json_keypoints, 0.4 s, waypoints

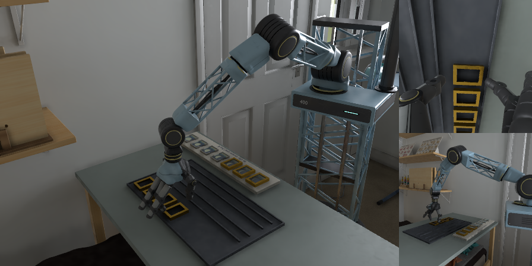R 824 -224 58, 0 -1 -100, 97 -26 0, 89, tips 0 -57 176, 30 125 157, 0 56 178, -30 123 158. Base. Camera 1634 594 882, -68 -59 -43, -64 77 -3
{"arm": {"points": [824.4, -223.8, 177.9, 771.2, -210.4, 57.9, 877.0, -238.5, 57.8], "thumb": [0.0, -57.2, 176.0], "index": [30.3, 125.0, 156.6], "middle": [0.0, 55.6, 178.2], "ring": [-30.3, 123.4, 158.2]}, "base": [0.0, 0.0, 0.000]}

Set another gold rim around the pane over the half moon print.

{"arm": {"points": [825.0, -224.0, 155.7, 771.4, -210.5, 35.8, 877.9, -238.8, 35.6], "thumb": [0.0, -57.4, 176.0], "index": [30.3, 124.0, 156.7], "middle": [0.0, 56.4, 178.8], "ring": [-30.3, 125.4, 156.8]}, "base": [-0.1, 0.0, 0.000]}
